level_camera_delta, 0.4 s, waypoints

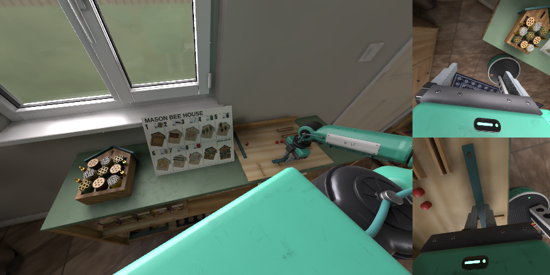R 433 622 410, -5 100 -1, 23 0 -97, 17. L -654 212 66, 0 100 0, 88 0 48, 110. Base. Head -28 48. Camera 655, 0 74 67, 100 0 0

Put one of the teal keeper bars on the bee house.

R483425500500500500483 L500500499 B500500500
